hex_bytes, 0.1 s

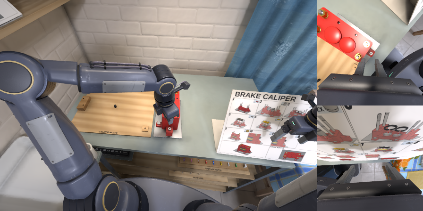R 493 495 241, -1 100 0, 100 1 -8, 92. L 40 489 335, 13 99 7, 44 0 -90, 28. Base. Head 12 50. Camera 1462, 0 77 64, 100 0 0

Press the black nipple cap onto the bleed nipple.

8008008008008008002A37737247F97EE7E8800BDE800800800800800
